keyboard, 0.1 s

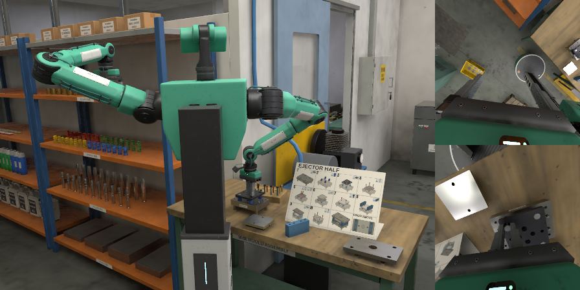R 146 658 1812, 0 100 0, -66 0 75, 14. L -525 131 1786, 0 100 0, 100 0 -10, 110. Base. Camera 773, -1 22 98, 100 4 0

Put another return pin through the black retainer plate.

R> f3 x14
